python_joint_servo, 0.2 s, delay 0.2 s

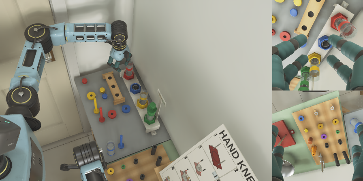R joints 92 13 -81 119 96 -97 17, 284 29 282, 0 0 -100, 0 100 0, 112, tips 19 -66 131, 19 66 131, -19 66 131, -19 -66 131. L joints 83 90 -83 91 -91 89 46, 407 543 228, 2 1 -100, 70 71 2, 30, tips 19 23 131, 19 -23 131, -19 -23 131, -19 23 131. Torso joints 742. Base. Camera 359 -248 1308, 9 51 -85, 100 -8 5
right.servo_j([1.606, 0.225, -1.422, 2.084, 1.680, -1.690, 0.298])
right.gripper.move(0.112)
right.move_thumb(0.019, -0.066, 0.131)
right.move_index(0.019, 0.066, 0.131)
right.move_middle(-0.019, 0.066, 0.131)
right.move_ring(-0.019, -0.066, 0.131)
left.servo_j([1.445, 1.578, -1.446, 1.582, -1.587, 1.551, 0.798])
left.gripper.move(0.030)
left.move_thumb(0.019, 0.023, 0.131)
left.move_index(0.019, -0.023, 0.131)
left.move_middle(-0.019, -0.023, 0.131)
left.move_ring(-0.019, 0.023, 0.131)
torso.move(0.742)
base.move(0.000, 0.000, 0.000)

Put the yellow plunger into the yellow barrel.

right.servo_j([1.608, 0.224, -1.421, 2.082, 1.680, -1.691, 0.296])
left.servo_j([1.440, 1.825, -1.515, 2.078, -1.578, 1.490, 1.748])
left.move_index(0.019, -0.024, 0.131)
left.move_ring(-0.019, 0.024, 0.131)
torso.move(0.741)
